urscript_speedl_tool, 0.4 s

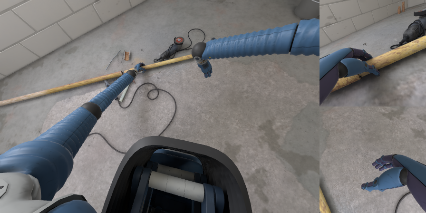R 224 691 551, 1 77 64, 57 52 -63, 72, tips 17 28 147, 23 114 141, 6 115 142, -11 115 137. L -261 943 734, 41 87 27, 21 20 -96, 30, tips 17 -49 142, 24 -97 142, 5 -90 143, -11 -88 138. Camera 957, -11 93 34, 99 12 0

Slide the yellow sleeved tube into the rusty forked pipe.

speedl(in_tool([0.001, 0.000, 0.000, 0.00, 0.00, 0.00]), a=5) # right
rq_move(98) # right
set_thumb([0.000, 0.000, 0.000]) # right
set_index([0.000, 0.000, 0.000]) # right
set_middle([0.000, 0.000, 0.000]) # right
set_ring([0.000, 0.000, 0.000]) # right
speedl(in_tool([-0.002, 0.001, 0.003, 0.00, 0.01, 0.00]), a=5) # left
rq_move(222) # left
set_thumb([0.000, 0.000, 0.000]) # left
set_index([0.000, 0.000, 0.000]) # left
set_middle([0.000, 0.000, 0.000]) # left
set_ring([0.000, 0.000, 0.000]) # left
